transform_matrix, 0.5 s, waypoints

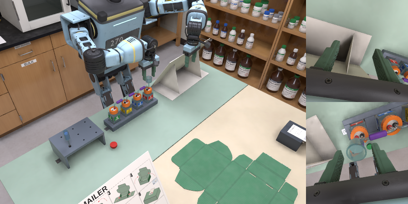R 383 -55 205, 0 1 -100, -10 -100 -1, 53. L 503 160 262, 0 0 -100, 12 -99 0, 62. Base. Camera 1244 -887 1044, -53 54 -65, 70 71 2
right matrix: 0.995 -0.098 -0.003 0.383 -0.098 -0.995 0.006 -0.055 -0.004 -0.005 -1.000 0.205; gripper: 0.053
left matrix: 0.993 0.121 0.004 0.503 0.121 -0.993 -0.002 0.160 0.004 0.003 -1.000 0.262; gripper: 0.062
base: 0.000 0.000 0.000

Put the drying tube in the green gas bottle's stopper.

right matrix: 0.995 -0.098 -0.004 0.391 -0.098 -0.995 0.006 -0.150 -0.004 -0.006 -1.000 0.236; gripper: 0.046
left matrix: 0.993 0.121 0.004 0.503 0.121 -0.993 -0.002 0.159 0.004 0.003 -1.000 0.262
